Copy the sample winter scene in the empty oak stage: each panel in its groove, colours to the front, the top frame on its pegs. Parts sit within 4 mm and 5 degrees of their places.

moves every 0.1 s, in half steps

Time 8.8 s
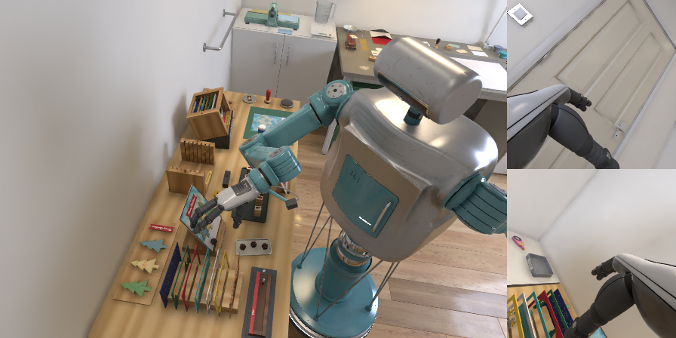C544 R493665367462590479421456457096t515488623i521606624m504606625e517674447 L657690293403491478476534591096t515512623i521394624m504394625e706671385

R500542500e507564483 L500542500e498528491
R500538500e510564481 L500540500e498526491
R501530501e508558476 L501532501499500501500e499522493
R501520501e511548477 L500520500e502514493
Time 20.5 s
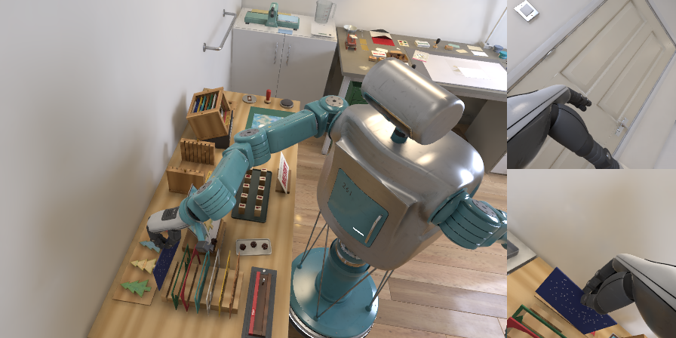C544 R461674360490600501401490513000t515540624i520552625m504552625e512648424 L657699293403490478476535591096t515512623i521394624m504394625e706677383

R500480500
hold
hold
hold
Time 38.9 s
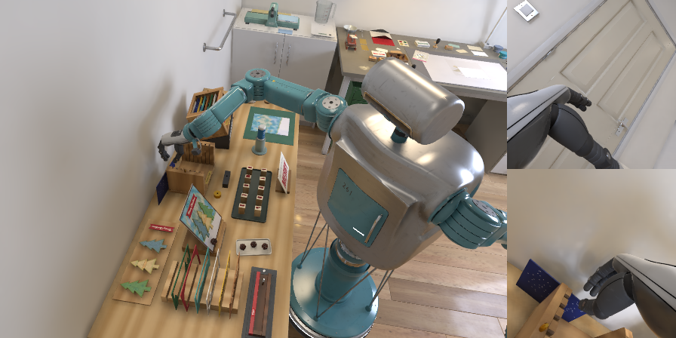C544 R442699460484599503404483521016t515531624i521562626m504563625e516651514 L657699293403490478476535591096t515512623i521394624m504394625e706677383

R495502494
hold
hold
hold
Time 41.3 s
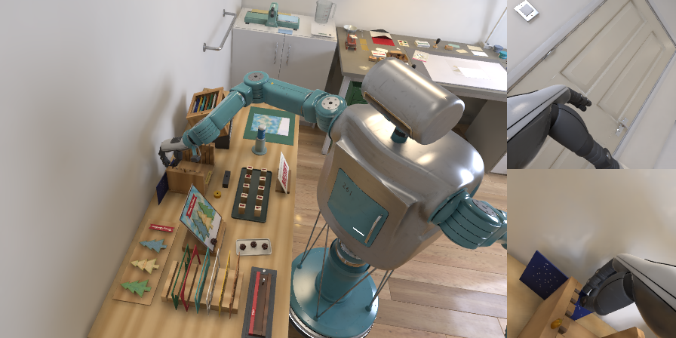C544 R442705460484599504404483521005t515537624i521556626m504557625e515653513 L657699293403490478476535591096t515512623i521394624m504394625e706677383

Rt500504500i500494500m500495500
Rt500505500m500495500
R497494500t500502499i500495498m500499499
R497482500t501509497i499491497m500498499
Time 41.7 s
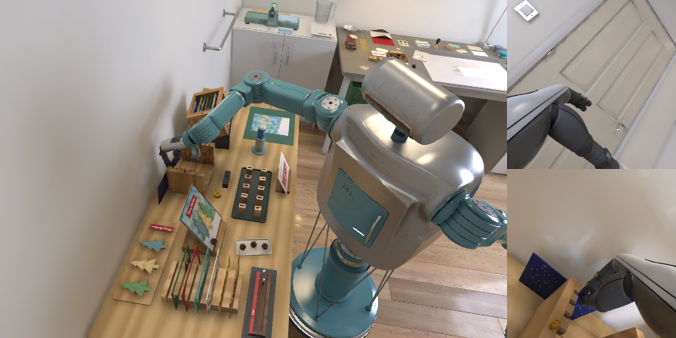C544 R441705460484599504404483521000t515538625i521552626m504554625e515653513 L657699293403490478476535591096t515512623i521394624m504394625e706677383

R497468500t502516493i499488495m500496497
R497460500t503519492i498487494m500495497
R499452501t503519492i498487494m500494497
R500442500
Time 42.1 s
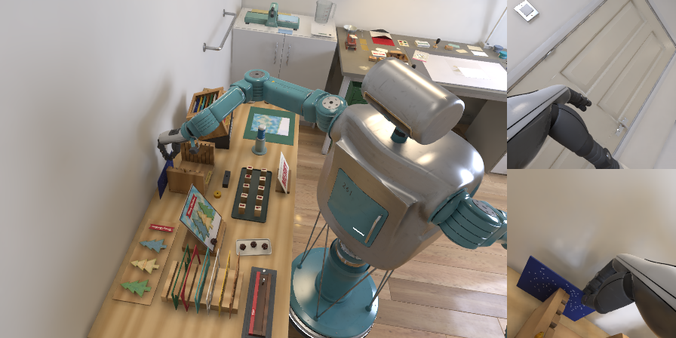C544 R441695460484599504404483521000t514540624i519551625m504553625e515651513 L657699293403490478476535591096t515512623i521394624m504394625e706677383

R500434500t503518493
R500432500i501486495
R500432500
R499432499
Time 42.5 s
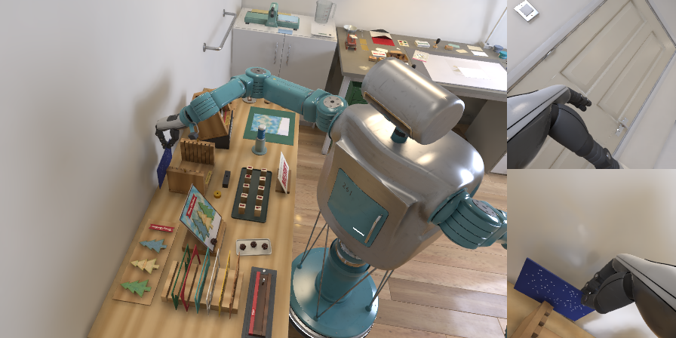C544 R441681460484599504404483521000t515540624i523550625m504553625e514648513 L657699293403490478476535591096t515512623i521394624m504394625e706677383

R499436499
R500444500e495482494
R500458500i497489495
R500478500
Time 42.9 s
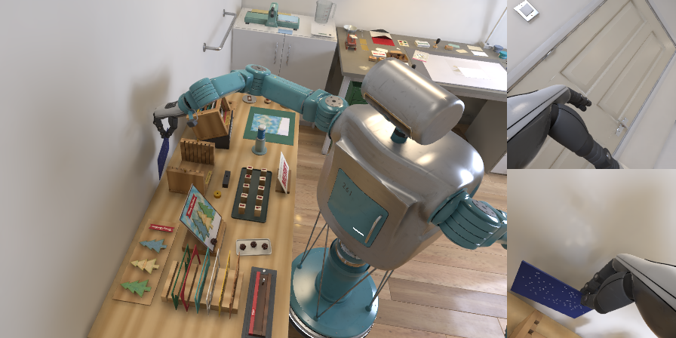C544 R441671460484599504404483521000t515539624i523549625m504554625e513645512 L657699293403490478476535591096t515512623i521394624m504394625e706677383

hold
hold
hold
hold
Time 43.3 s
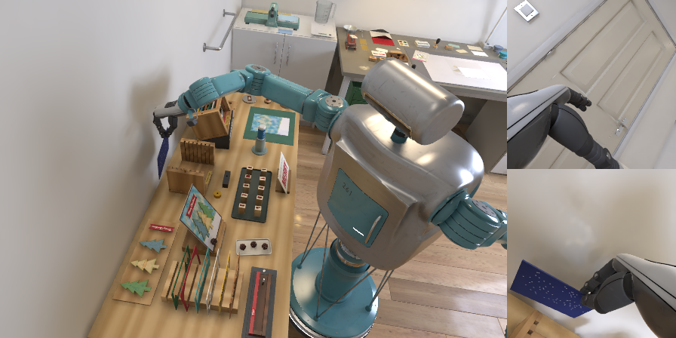C544 R441670460484599504404483521000t514539624i524549625m504554625e513645511 L657699293403490478476535591096t515512623i521394624m504394625e706677383

hold
hold
Rt504520492i496489495
hold
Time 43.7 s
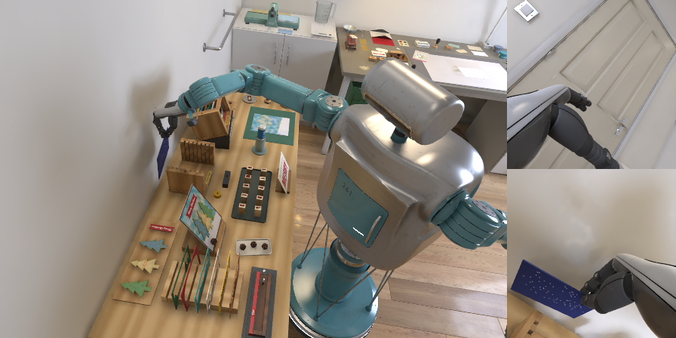C544 R441670460484599504404483521000t515539624i523549625m504554625e513645511 L657699293403490478476535591096t515512623i521394624m504394625e706677383

hold
hold
hold
hold
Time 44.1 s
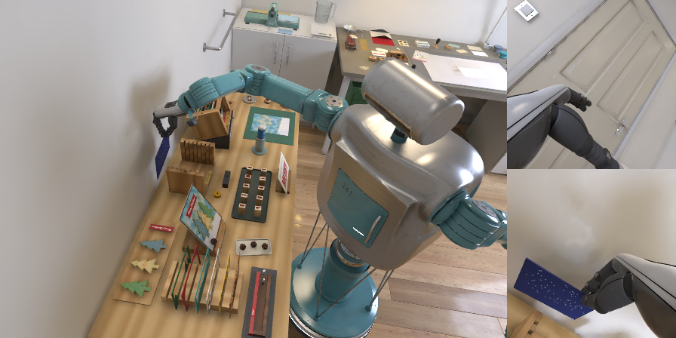C544 R441670460484599504404483521000t515540624i522550626m504553625e513645511 L657699293403490478476535591096t515512623i521394624m504394625e706677383

hold
hold
hold
hold
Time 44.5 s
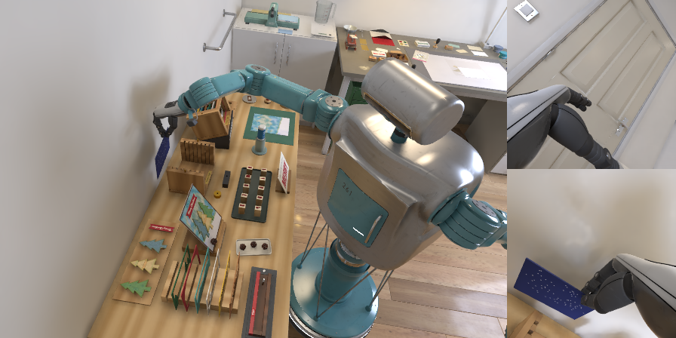C544 R441670460484599504404483521000t515540624i522550626m504553625e513645511 L657699293403490478476535591096t515512623i521394624m504394625e706677383

hold
hold
hold
hold
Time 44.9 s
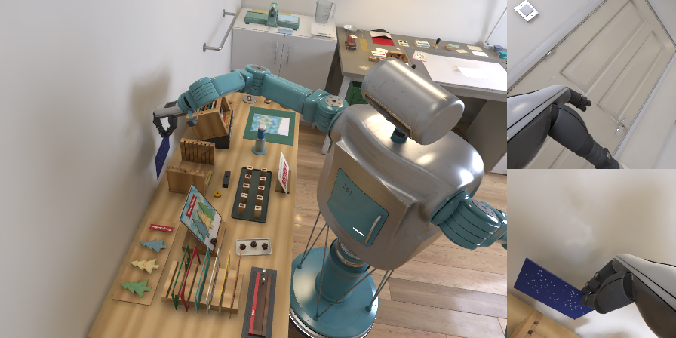C544 R441670460484599504404483521000t515540624i522550626m504553625e513645511 L657699293403490478476535591096t515512623i521394624m504394625e706677383

hold
hold
hold
hold
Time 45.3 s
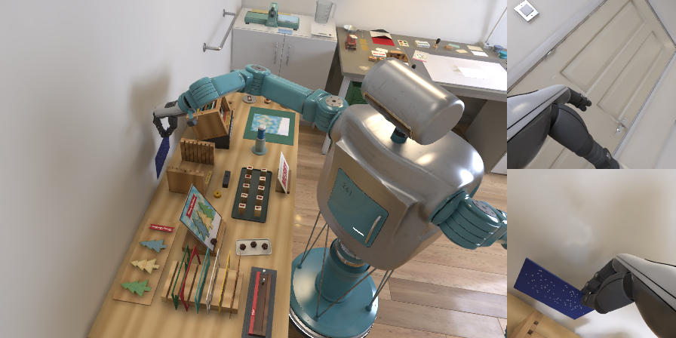C544 R441670460484599504404483521000t515540624i522550626m504553625e513645511 L657699293403490478476535591096t515512623i521394624m504394625e706677383

hold
hold
hold
hold
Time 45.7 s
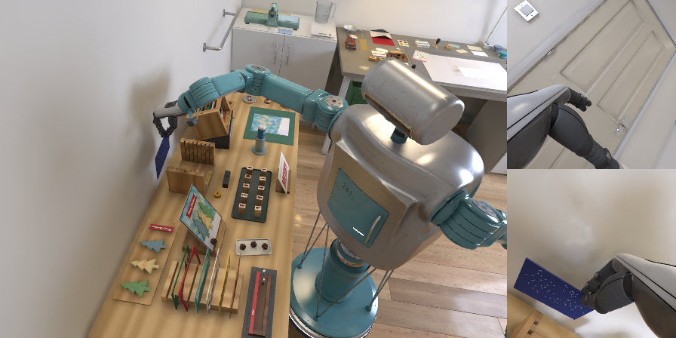C544 R441670460484599504404483521000t515540624i522550626m504553625e513645511 L657699293403490478476535591096t515512623i521394624m504394625e706677383

hold
hold
hold
hold
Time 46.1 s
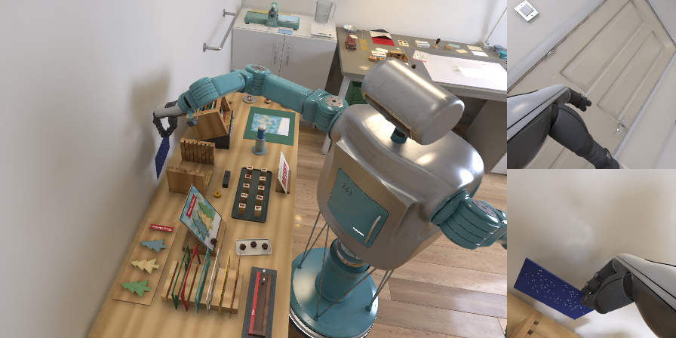C544 R441670460484599504404483521000t515540624i522550626m504553625e513645511 L657699293403490478476535591096t515512623i521394624m504394625e706677383

hold
hold
hold
Rt505520492
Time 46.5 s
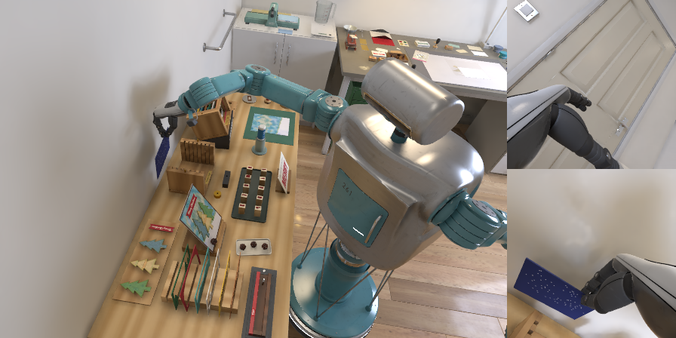C544 R441670460484599504404483521000t515540624i522550626m504553625e513645511 L657699293403490478476535591096t515512623i521394624m504394625e706677383

hold
hold
hold
hold
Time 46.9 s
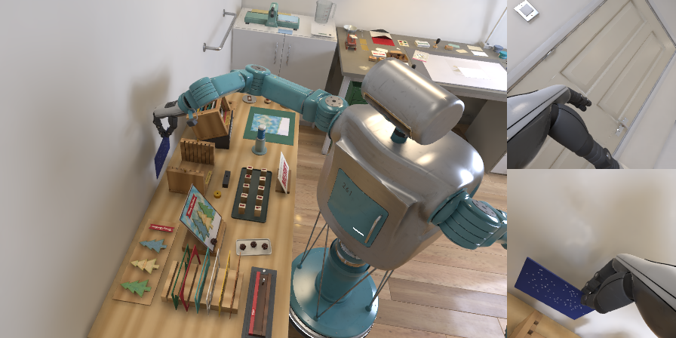C544 R441670460484599504404483521000t515540624i522550626m504554625e513645511 L657699293403490478476535591096t515512623i521394624m504394625e706677383

hold
hold
hold
R506498519497504497500
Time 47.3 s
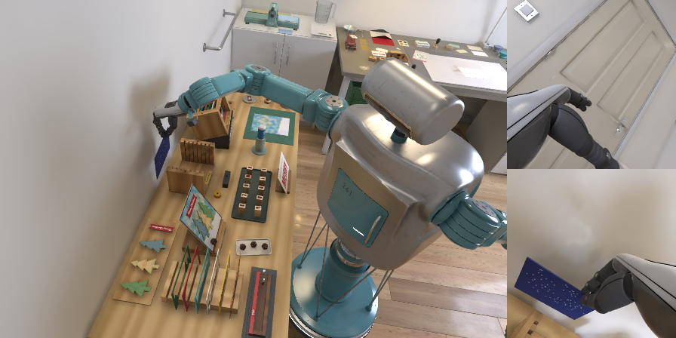C544 R441670460484599504404484521000t515540624i522550626m504554625e513645511 L657699293403490478476535591096t515512623i521394624m504394625e706677383

R513498539496506496500
R517498552497508494500
R520502555496508493500
R520504555496508493500
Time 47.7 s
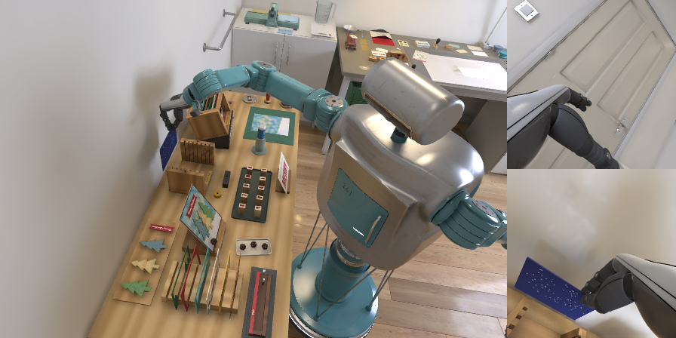C544 R445671470489599502404489527000t515540624i522550626m504553625e518644518 L657699293403490478476535591096t515512623i521394624m504394625e706677383

R520506555496510493500
R517508549497508494500
R513510539496506496500
R507506523497504497500
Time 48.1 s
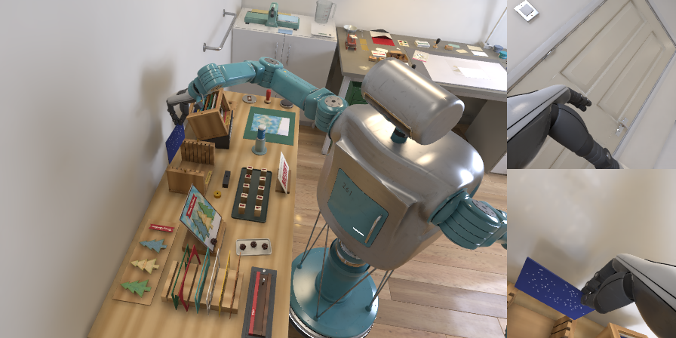C544 R448672480492600500406493532000t515540624i522550626m504553625e524643524 L657699293403490478476535591096t515512623i521394624m504394625e706677383

hold
hold
hold
R500500500
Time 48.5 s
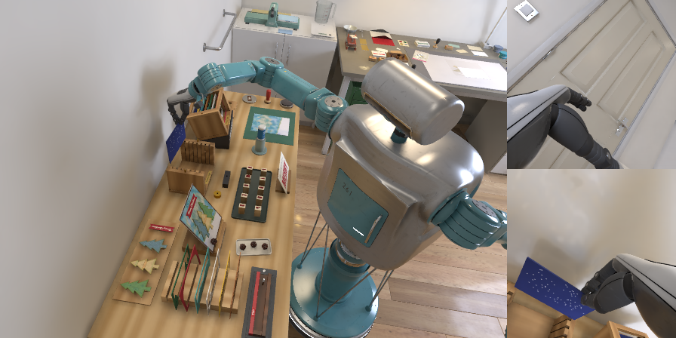C544 R449672480493600500406493533000t515540624i522550626m504553625e525643524 L657699293403490478476535591096t515512623i521394624m504394625e706677383

hold
hold
hold
hold
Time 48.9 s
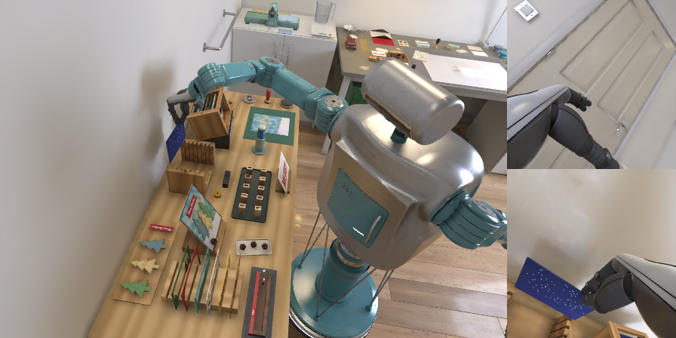C544 R449672480493600500406493533000t515540624i522550626m504553625e525643524 L657699293403490478476535591096t515512623i521394624m504394625e706677383

hold
hold
hold
hold
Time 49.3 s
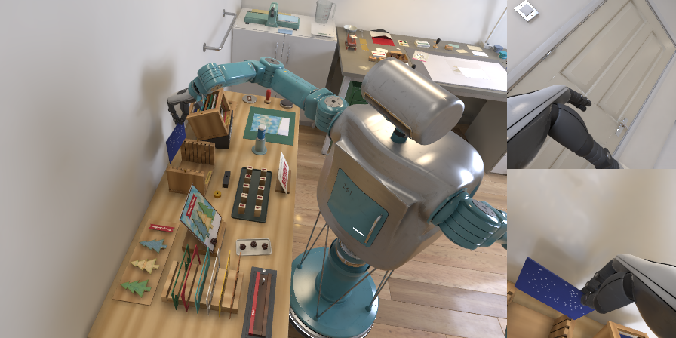C544 R449672480493600500406493533000t515540624i522550626m504553625e525643524 L657699293403490478476535591096t515512623i521394624m504394625e706677383

hold
R503506500500496503500
R503510500498492504500
R504514502498490504500
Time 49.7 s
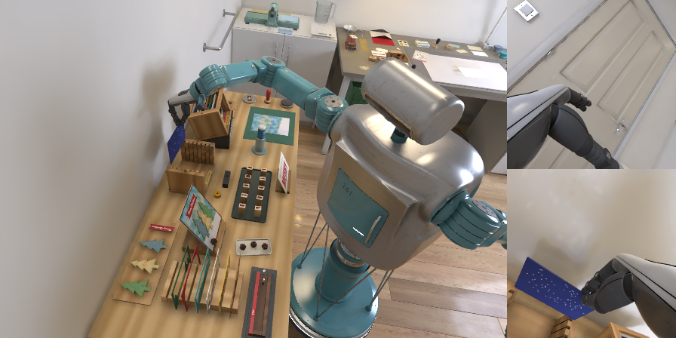C544 R449674480491600499405491529000t515540624i522550626m504553625e526643525 L657699293403490478476535591096t515512623i521394624m504394625e706677383

R503516500498490504500
R501518501
R500518500499496501500
R500518500
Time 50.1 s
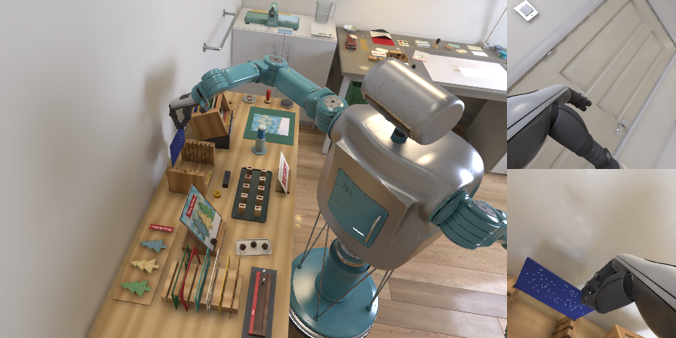C544 R449677480489599498404490525000t515540624i522550626m504553625e529643527 L657699293403490478476535591096t515512623i521394624m504394625e706677383

R500516500
hold
hold
hold
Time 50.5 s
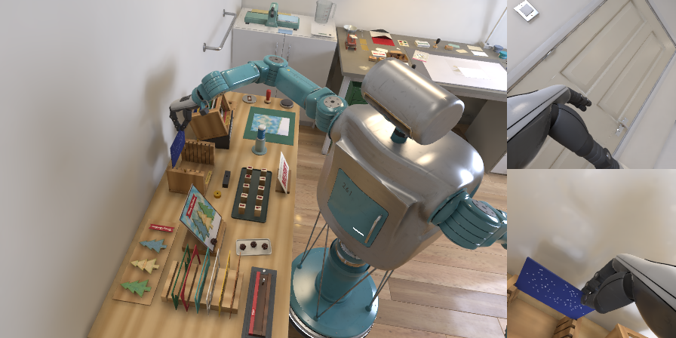C544 R449679480489599498404490525000t515540624i522550626m504553625e529643528 L657699293403490478476535591096t515512623i521394624m504394625e706677383

hold
hold
hold
hold
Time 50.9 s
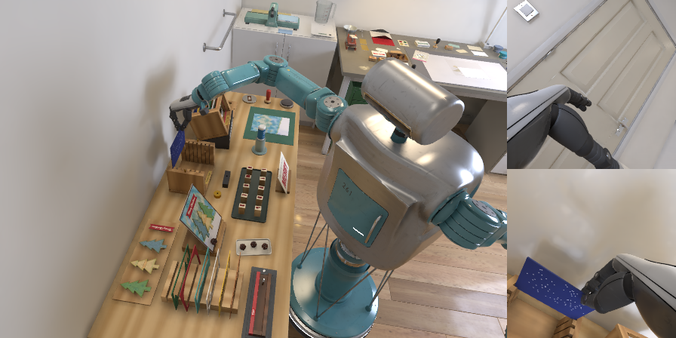C544 R449679480489599498404490525000t515540624i522550626m504553625e529643528 L657699293403490478476535591096t515512623i521394624m504394625e706677383

hold
hold
hold
R500522500
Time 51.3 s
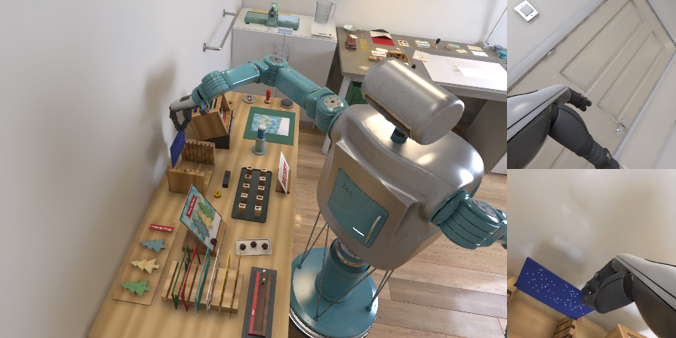C544 R449679480489599498404490525000t515540624i522550626m504553625e529643528 L657699293403490478476535591096t515512623i521394624m504394625e706677383

R499546499
R500566500503502500500
R500574500
R501570499500500500500
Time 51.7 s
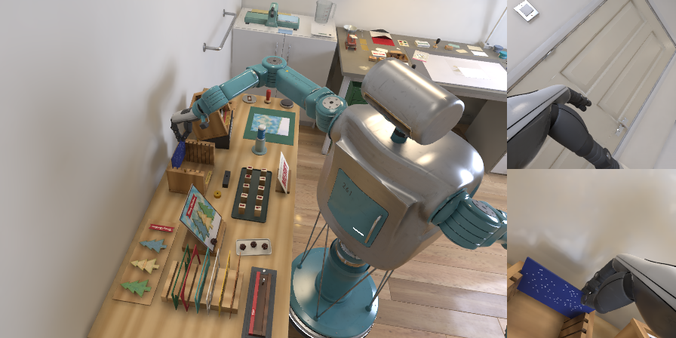C544 R449693480489599499404490526000t515540624i522550626m504554625e529644528 L657699293403490478476535591096t515512623i521394624m504394625e706677383

R500562500
R500548500
R500534500
R500516500
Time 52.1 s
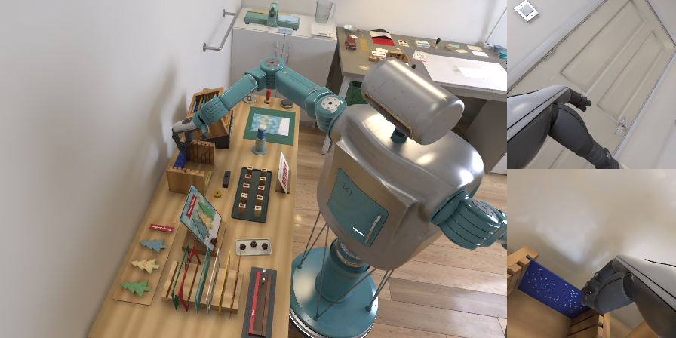C544 R449702480489599498404490525000t515540624i522550626m504553625e528645527 L657699293403490478476535591096t515512623i521394624m504394625e706677383

hold
hold
R500504500
hold
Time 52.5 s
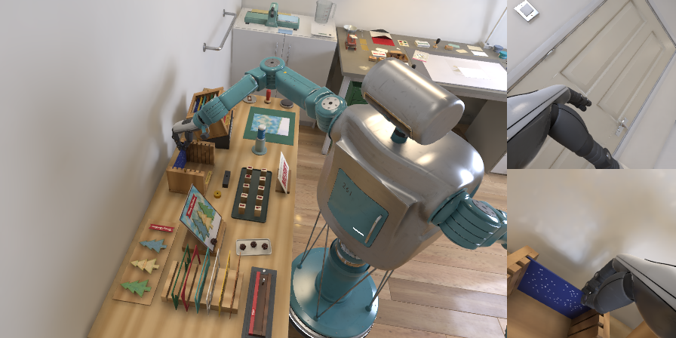C544 R449702480489599498404490525000t515540624i522550626m504553625e528645527 L657699293403490478476535591096t515512623i521394624m504394625e706677383

hold
Rt505520492m501493497
hold
hold
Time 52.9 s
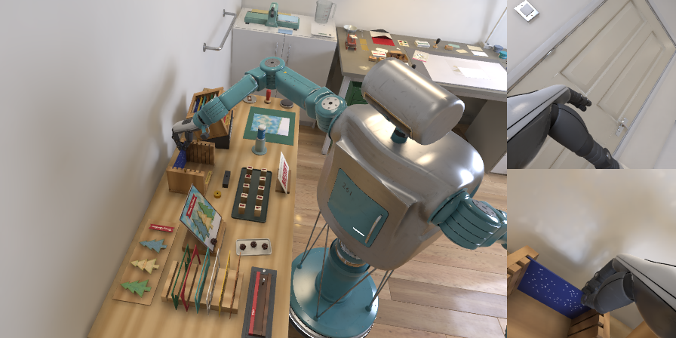C544 R449702480489599498404490525000t515540624i522550626m505553625e528645527 L657699293403490478476535591096t515512623i521394624m504394625e706677383

hold
hold
hold
hold
